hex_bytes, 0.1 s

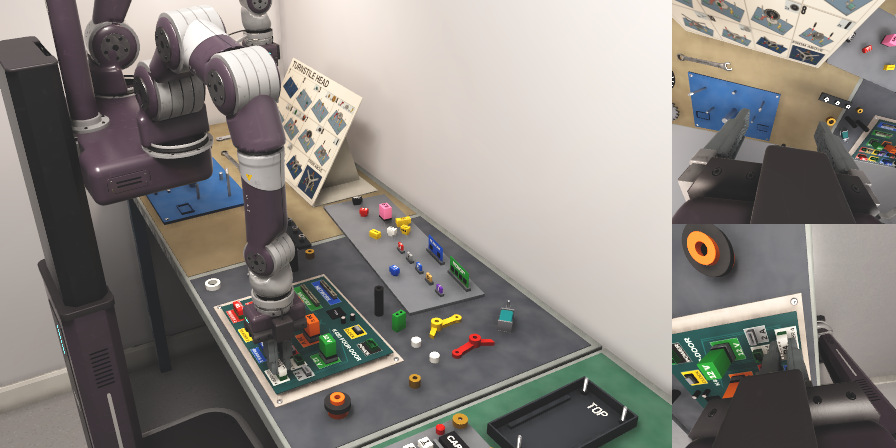R -124 809 982, 0 100 1, -89 0 -45, 13. L -194 557 1688, 0 100 0, 51 0 -86, 94. Base. Camera 846, -1 48 88, 100 3 0

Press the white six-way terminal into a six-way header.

800800800800800800FFF800800800800800800000800800800
